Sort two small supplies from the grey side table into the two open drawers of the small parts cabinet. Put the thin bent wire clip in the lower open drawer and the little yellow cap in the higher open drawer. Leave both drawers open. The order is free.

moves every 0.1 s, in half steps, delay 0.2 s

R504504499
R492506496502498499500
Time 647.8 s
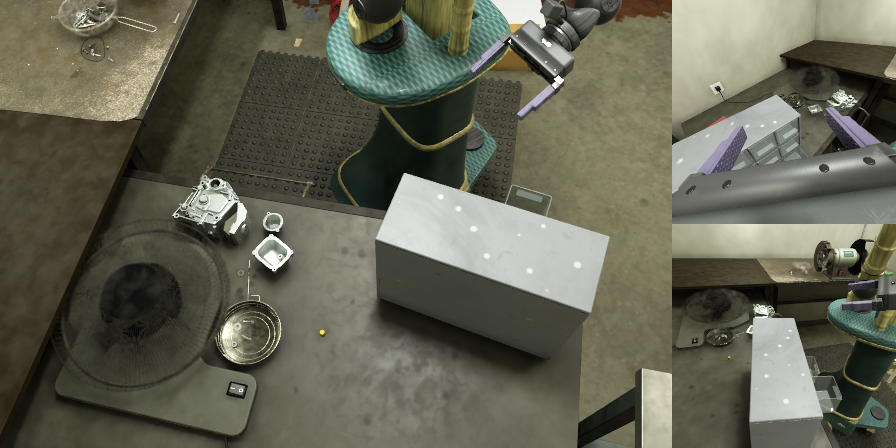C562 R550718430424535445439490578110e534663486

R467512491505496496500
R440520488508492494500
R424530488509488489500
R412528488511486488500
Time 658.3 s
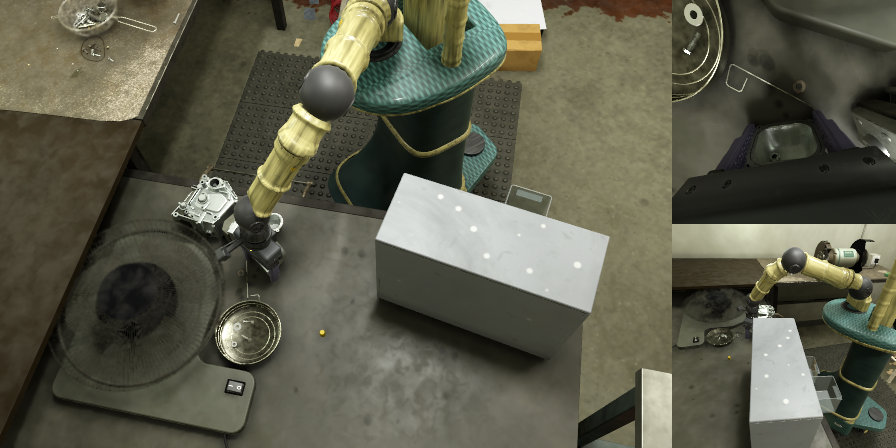C562 R427831398492599492426499567077e479714434

hold
R496500501
R493504501
R487506500
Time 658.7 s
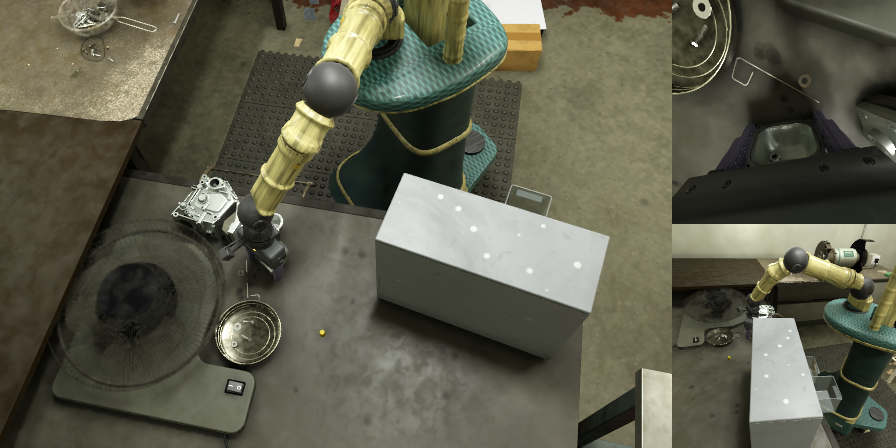C562 R430830397492599490425501566077e480714434

R473510499
R449514501503504500500
R452508514502504499500
R478492521
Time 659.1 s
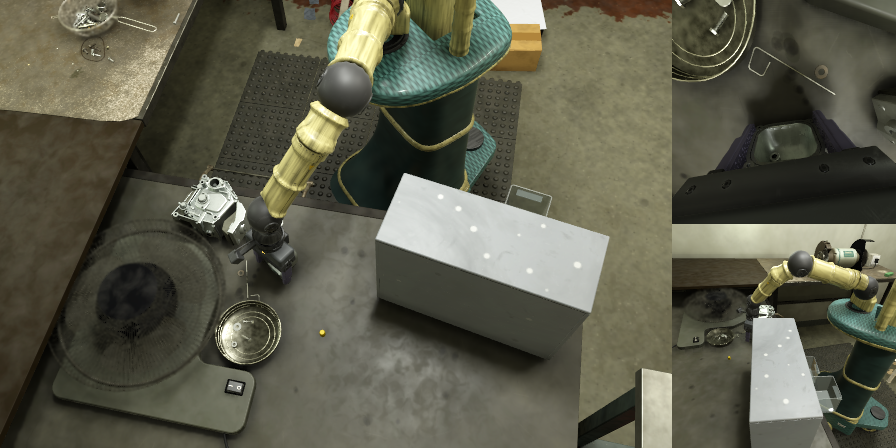C562 R432831395492599491424500565077e484718432

R492500499500502500500
hold
R500496500
hold
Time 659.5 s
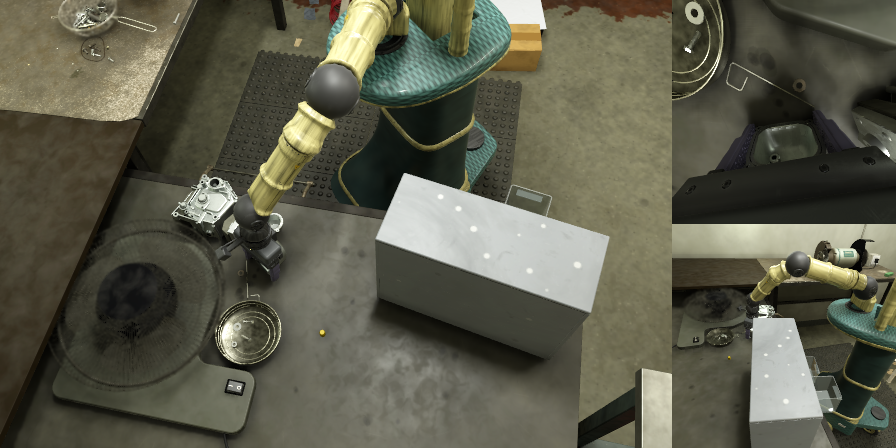C562 R427831398492599491426500567077e480719433

R506492498500500503500
R511470501497500505500
R514458498489500509500
R512466495484500516500e489424533
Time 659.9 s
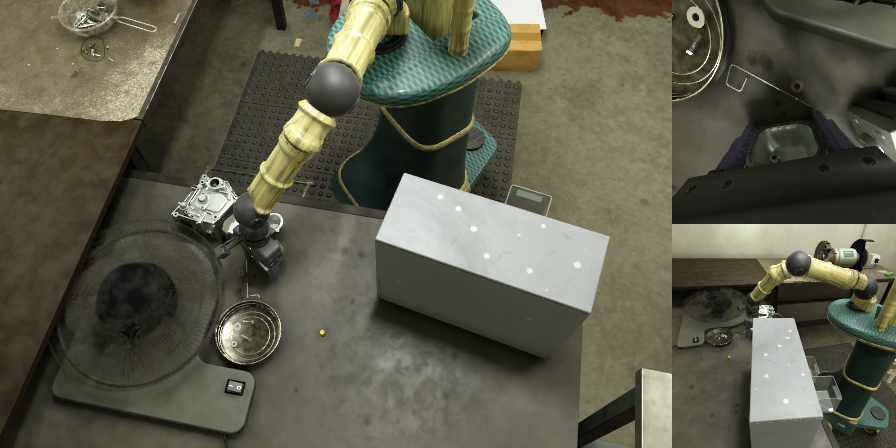C562 R427829398491599490426500567077e480719433

R510478494480500520500e473428539
R508486494480502520500e449434545
R507490496483502520500
R506492495484502519500
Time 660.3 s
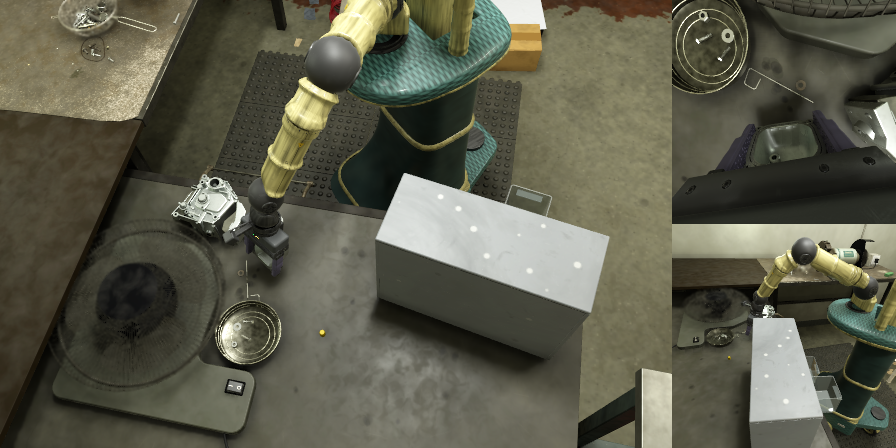C562 R429823397479595477426500567077e481707437

R505490496484502519500
R505488491481502518500
R507488489478502521500
R535482486474496522500e454510526
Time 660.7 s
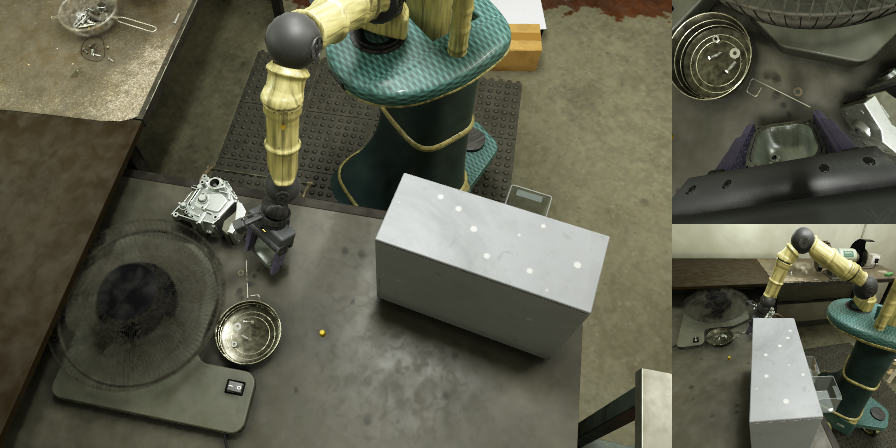C562 R424821399464588468430497571077e464701446

R583458493471492527500e489524493
R589482472475492526500
R550500479475498526500
R487506490474506525500
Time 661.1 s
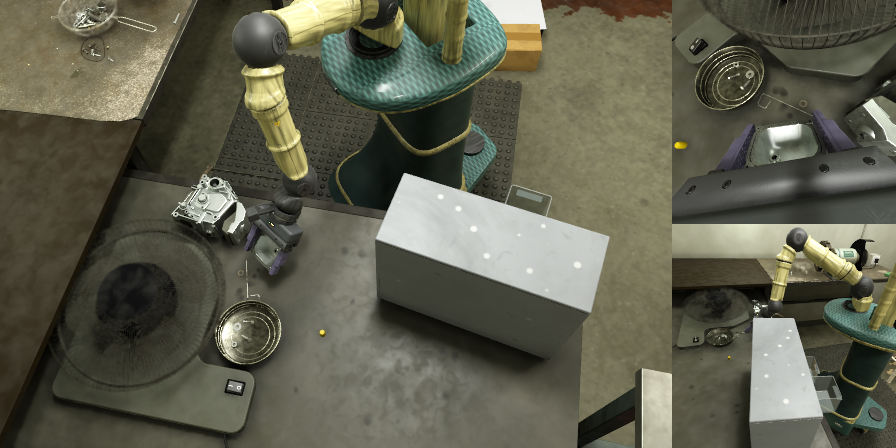C562 R434817394453573451428499569077e449702453

R445514491475510523500e479538494
R438512497477512522500e482532497
R470492517472508523500
R496492508474506525500
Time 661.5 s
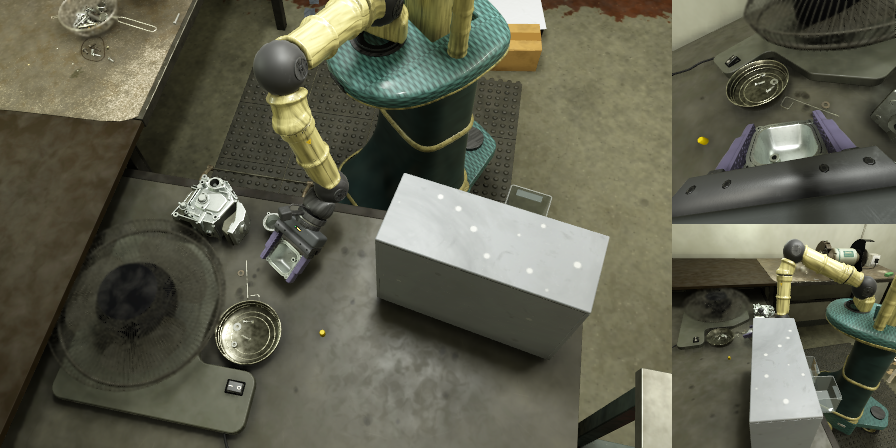C562 R436818390440553440428499570077e456712444

R502510490478504524500
R506504495480502522500
R510500502483500517500
R510504499489500512500
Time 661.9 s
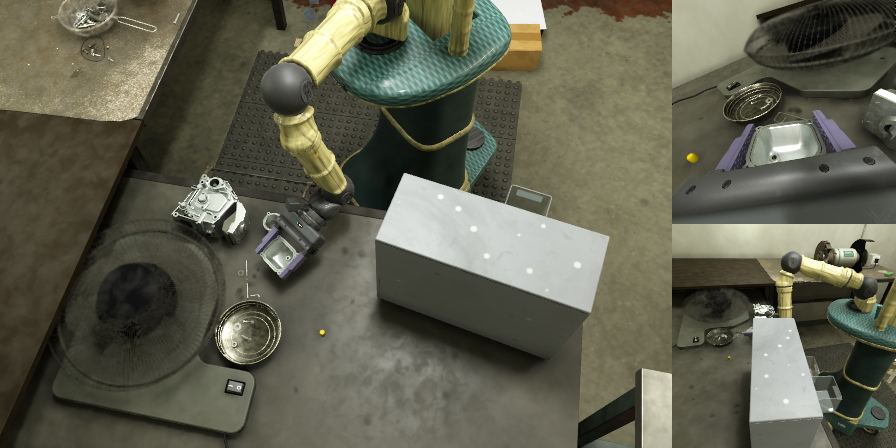C562 R434817393430530435432500573077e458724440

R504504499495500507500
R506502500
hold
hold
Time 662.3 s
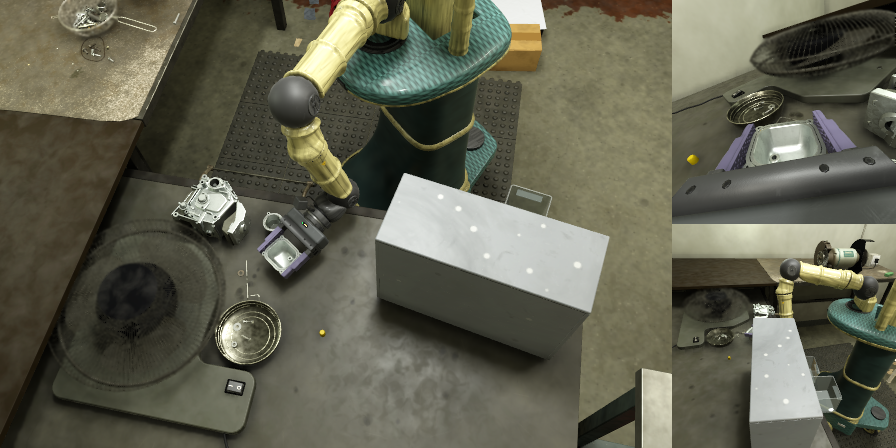C562 R435817393429520433432500573077e460731437

hold
R503500500498500501500
hold
R503504500e498482504
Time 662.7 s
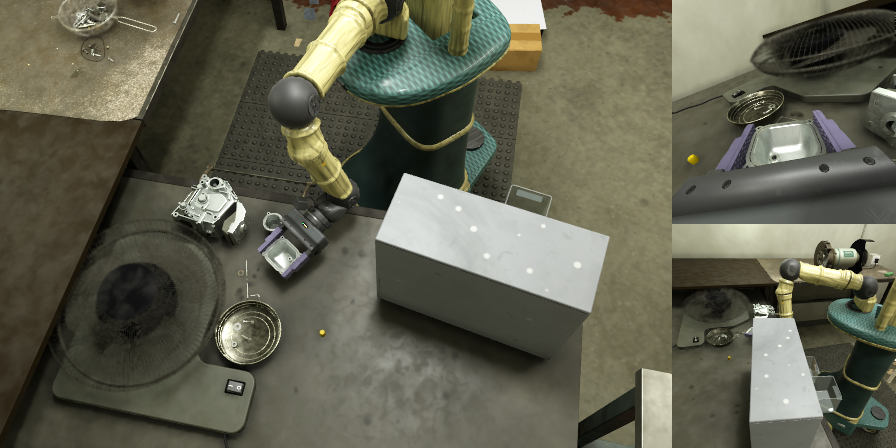C562 R435817393429520433432500573077e460732437

R503506500e504482502
R503508500e506482500
R502508499e506482500
R504506499e500484503
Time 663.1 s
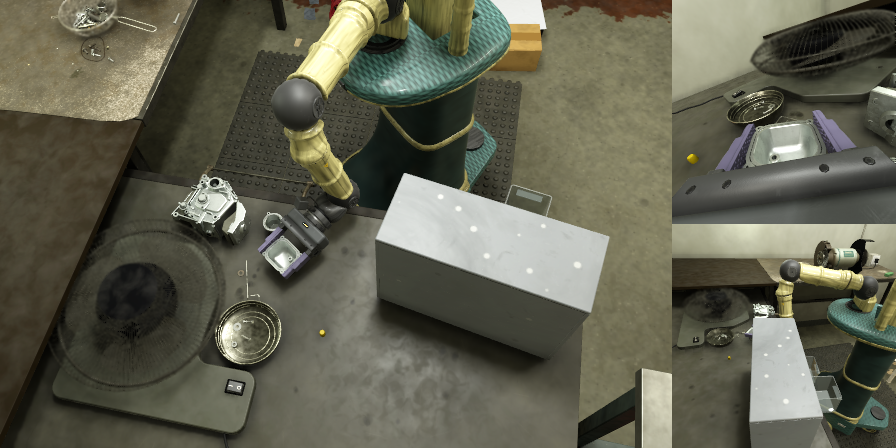C562 R435818393429519433431501573077e462732436

R504506499e488486507
R503508500e486486509
R502502499
hold
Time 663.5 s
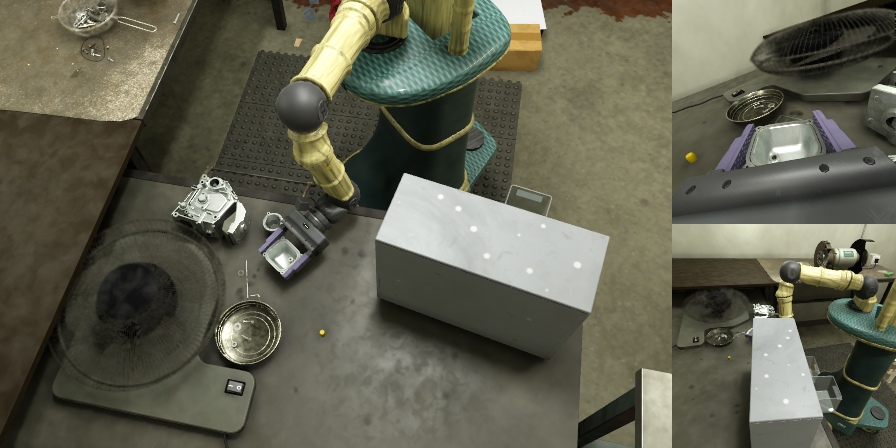C562 R435819393429519433431500573077e464733435

hold
hold
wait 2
R503502500500500500524
hold
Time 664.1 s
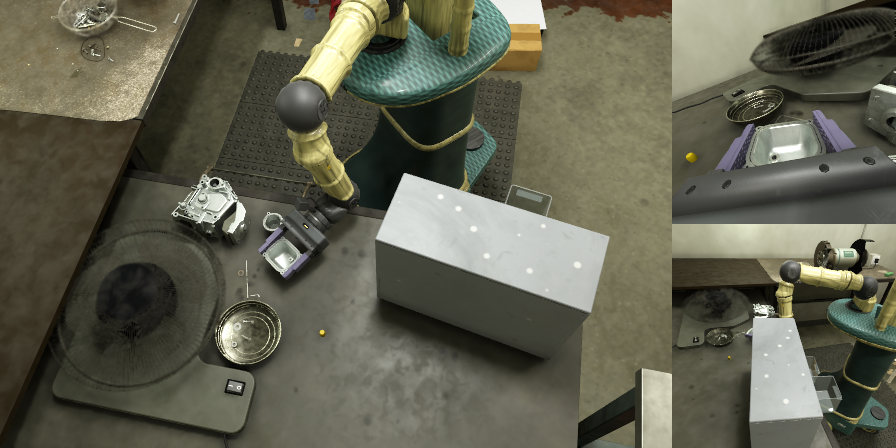C562 R435819393429519433431500573077e464733435

hold
hold
hold
hold
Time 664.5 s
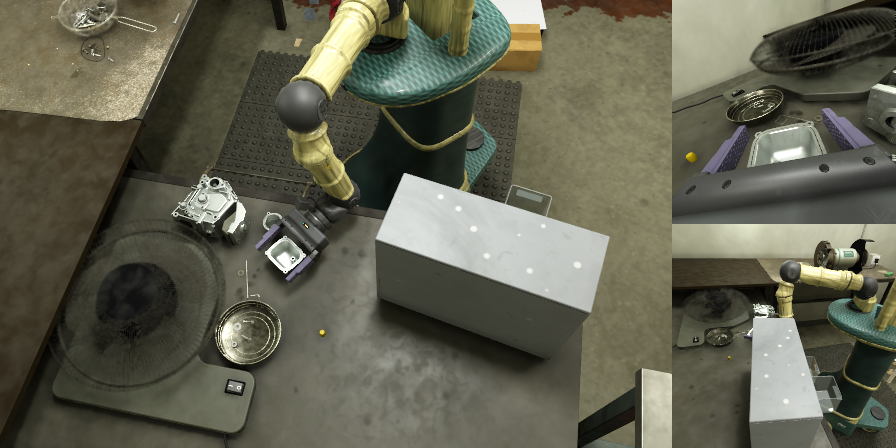C562 R435819394429519433431500573101e464733435

R500502497500498500500
R533492496500494500500
R557484499498494501500
R557478499500492500500
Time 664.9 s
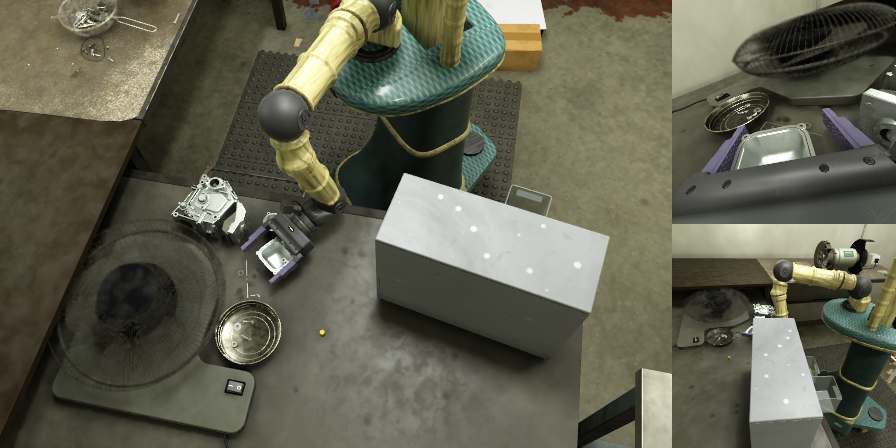C562 R425821394426521436435500576101e456731437

R532466494506494495500
R512446495514494488490
R492450499520494483500
R475472498524492479480
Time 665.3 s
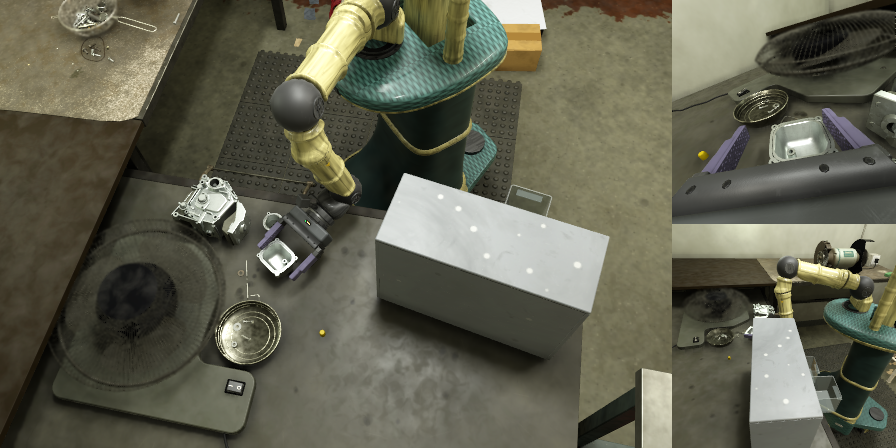C562 R439813393431524431429501571101e463726435

R451494494527492480500
R429506500529492478486
R451496520524490479500
R476490515523484484487e453434568
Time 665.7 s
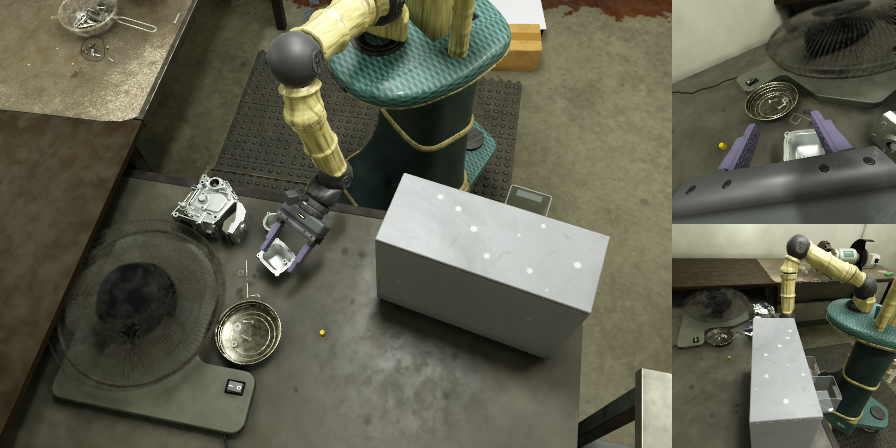C562 R440807390442542431423499564072e463707443

R485508494527478485500e434454577
R487502497522476486488e417466588
R493494504519474489500e422474587
R499498498519470489490e438478578
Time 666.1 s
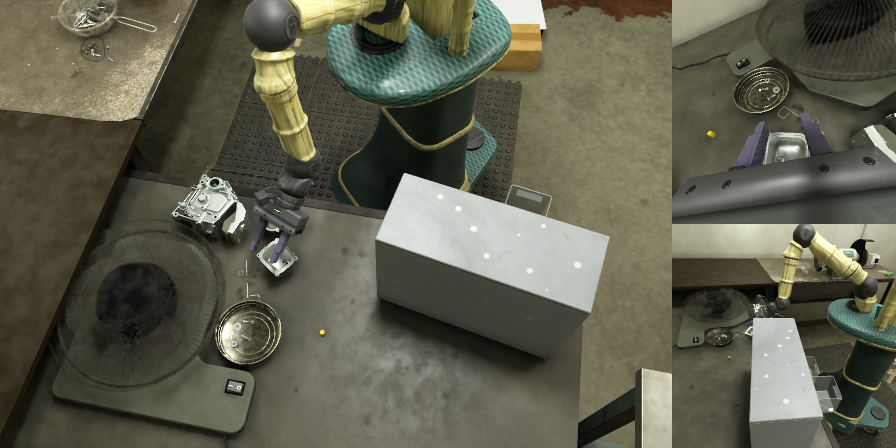C562 R432806393455562435417498555045e454697455

R499502496521470490500e450480568
R498500501518470493492
R498500501515472493500
R500502500513474494497
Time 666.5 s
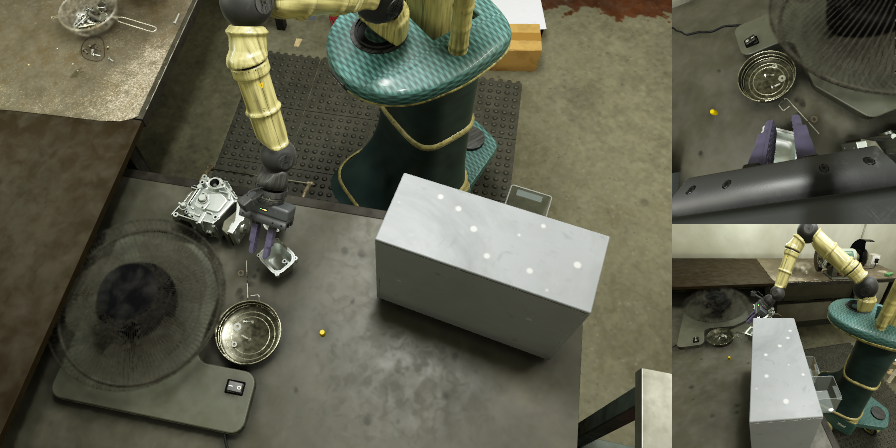C562 R430805394476575439406498534015e442695467

R500500500509480495500
R501500502507488496500
hold
hold
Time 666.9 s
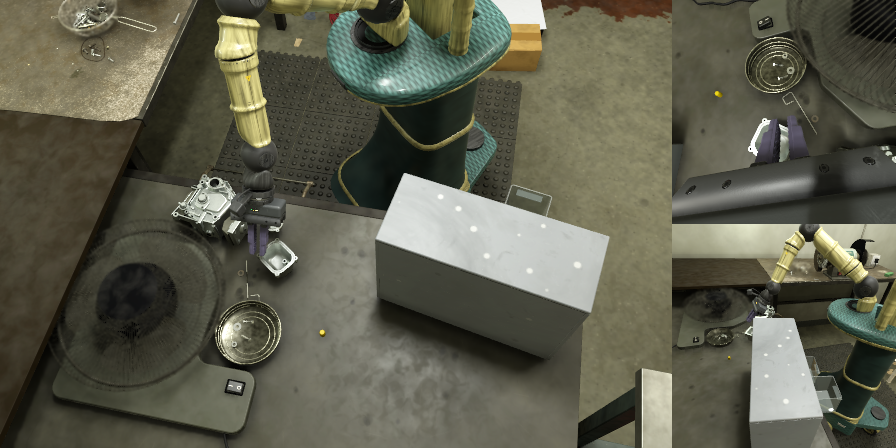C562 R429805395488580442402499519012e440694470

R502502499500500500500
hold
hold
hold
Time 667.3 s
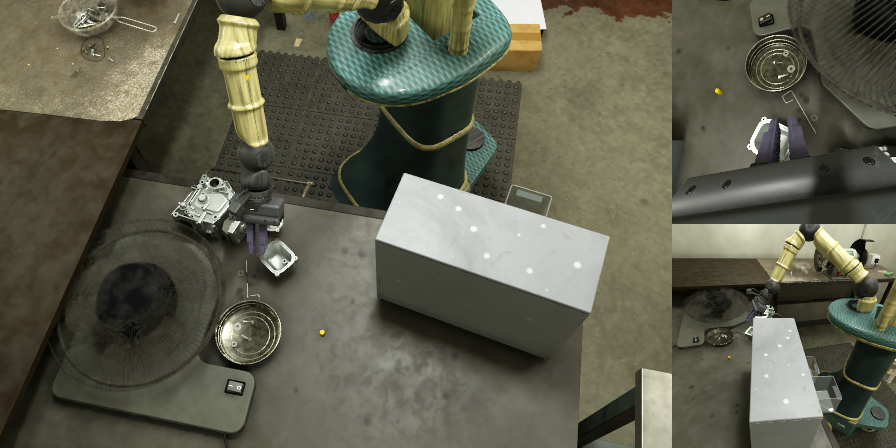C562 R429805395490582443401499516012e440694471

hold
R503504497
R537492498
R558478504
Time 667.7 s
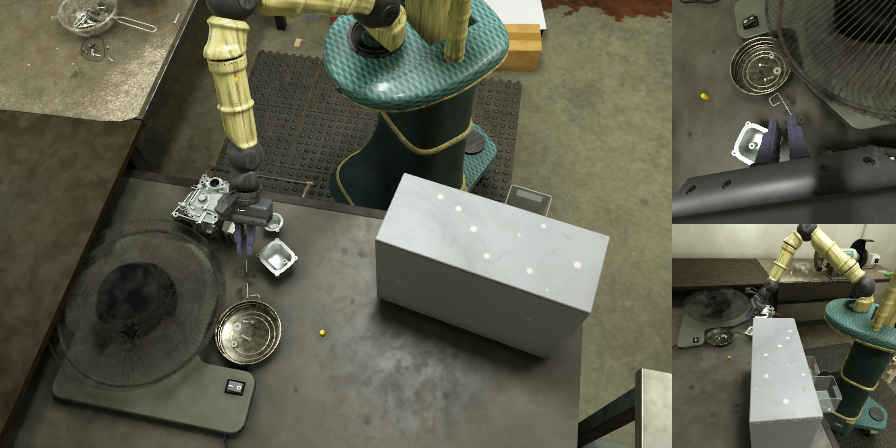C562 R422806396488582444402499520012e435693474

R560488494
R531502490500498500500
R506508495500502500500
R485510497501504502500
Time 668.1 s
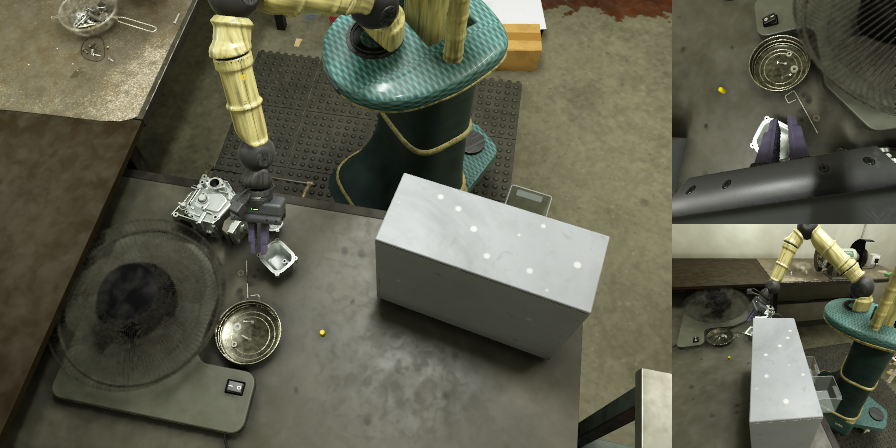C562 R430804395491581443401499515012e438691473

R462516495503506500500
R442520496503508497500
R459504516499506498500
R483492520498504501500
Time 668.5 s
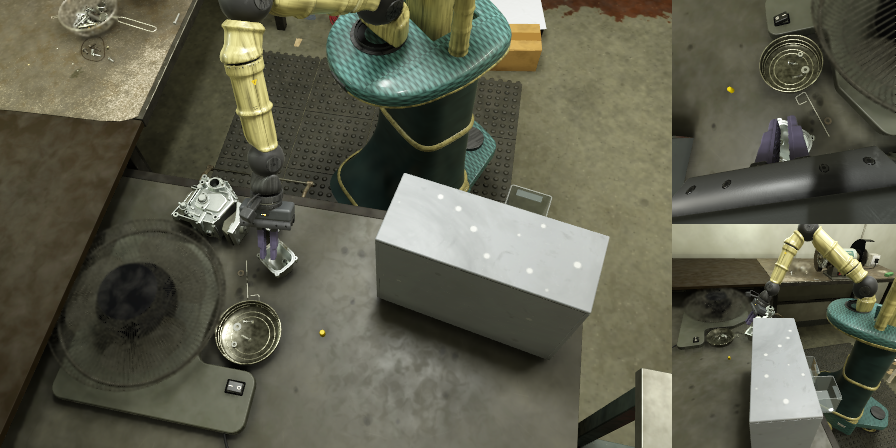C562 R435804392492582443401499512012e442693468

R496504495501502502500
R498506491
hold
hold
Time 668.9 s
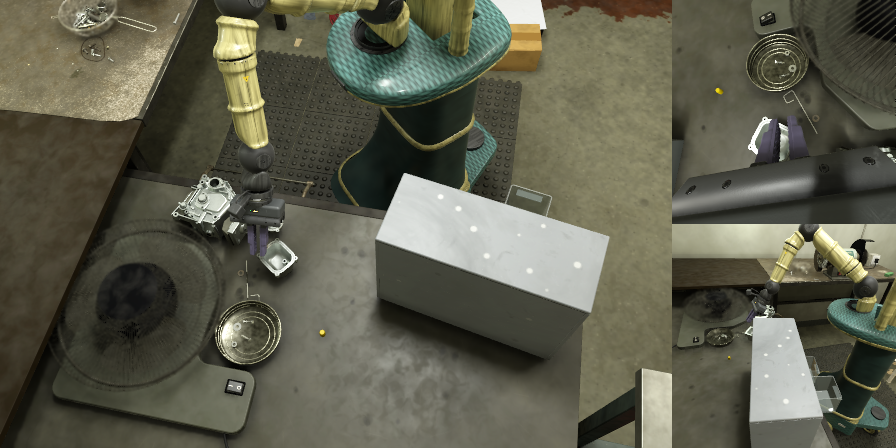C562 R429805394490582443401499516012e440694471

hold
hold
hold
hold
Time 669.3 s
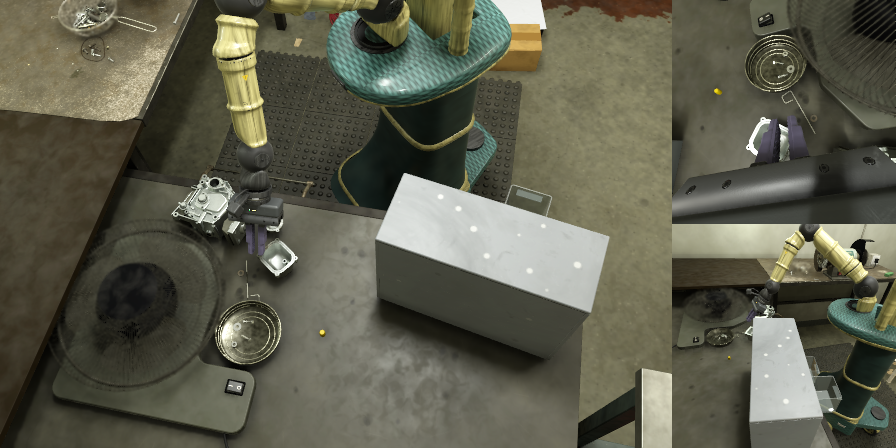C562 R428805395490582443401499516012e439694471

hold
hold
R509502495
hold
R506502498
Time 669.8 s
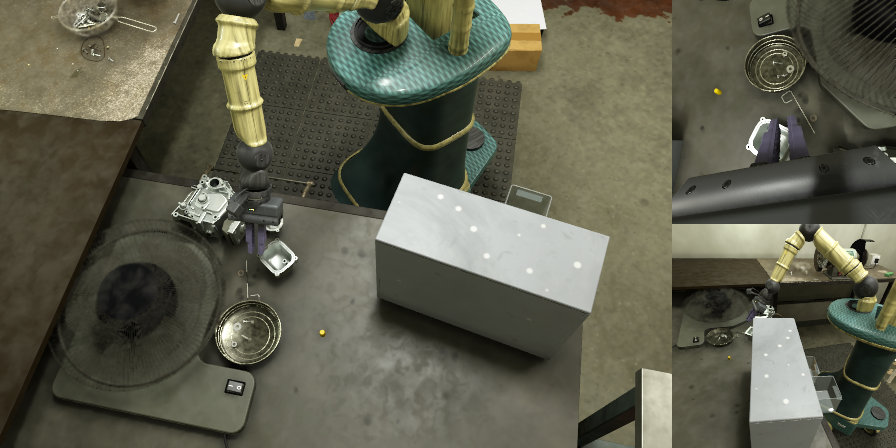C562 R428805395490582443401499516012e439694471

hold
hold
hold
R504502499
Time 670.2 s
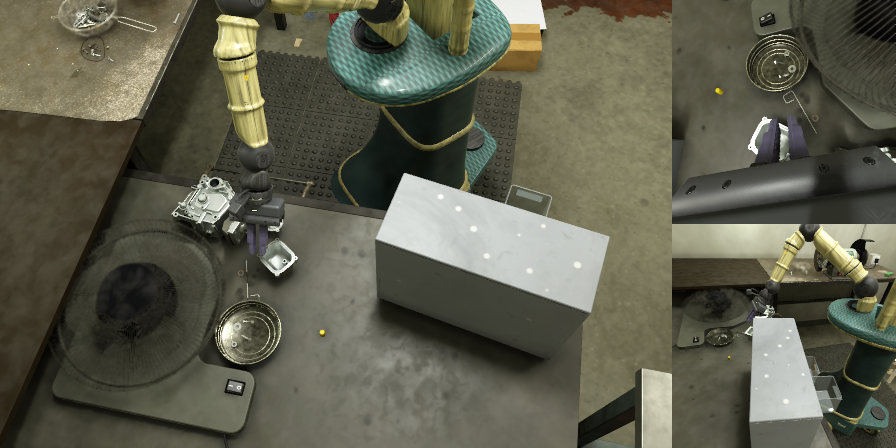C562 R429805395490582443401499516012e440694471

R504502499
R523498496499496498500
R566472507496492501500
R582482489498490501500
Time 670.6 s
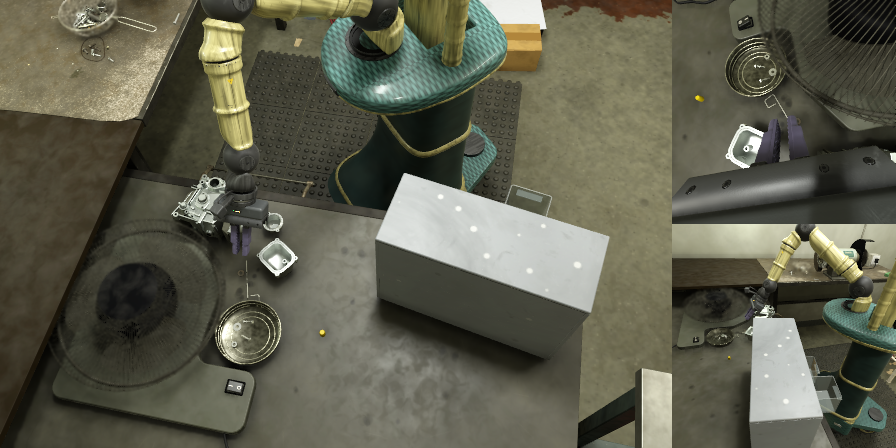C562 R417809395487583445402500522012e432693476

hold
R486516493503502500500
R446522495502508499500
R430520504502510499500
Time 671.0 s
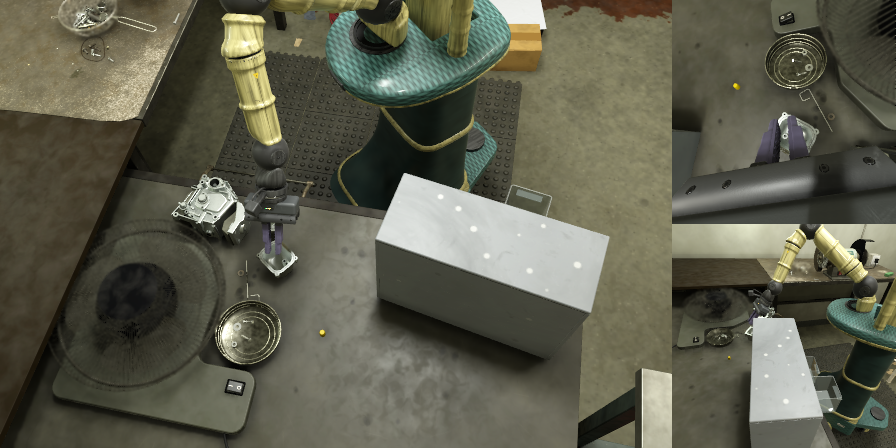C562 R440802394493581442401499511012e443692469

R460500523500508500500
R484492516
R497508490
R496504493500500500500
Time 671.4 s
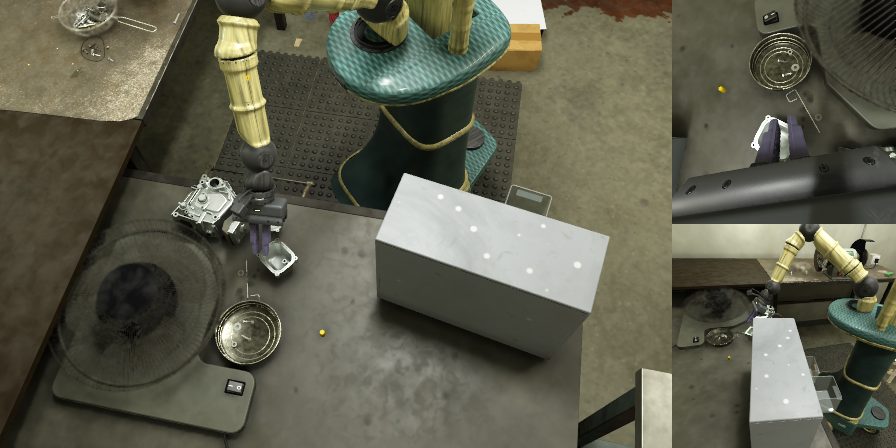C562 R431805395491582443401500515012e440694471

hold
hold
hold
hold
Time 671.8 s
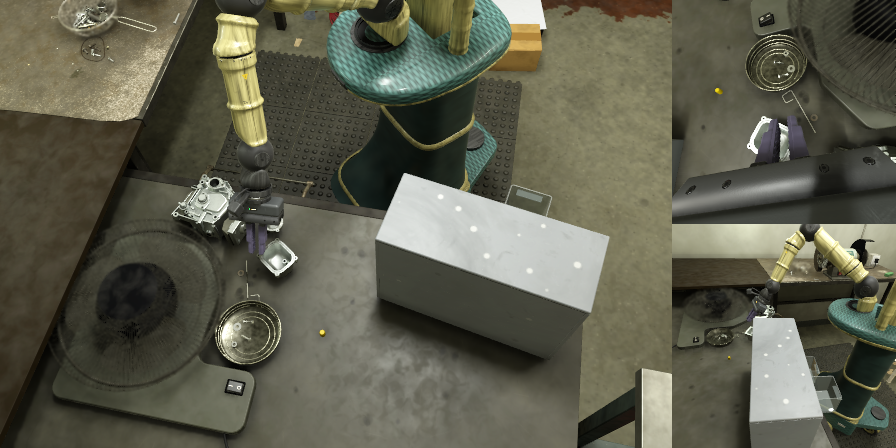C562 R429804395490582443401500516012e439694471

R506502498
hold
hold
hold
